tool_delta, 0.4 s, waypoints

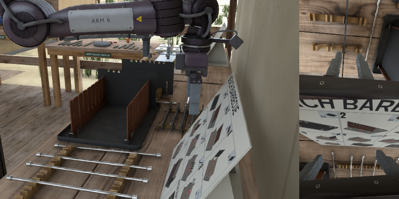R 107 238 654, 0 100 0, -8 0 -100, 110. L -11 253 1313, -1 100 0, -21 0 -98, 30. Base. Camera 457, 1 34 94, 100 -2 0

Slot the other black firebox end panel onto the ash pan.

R500500500 L504481503500500500500
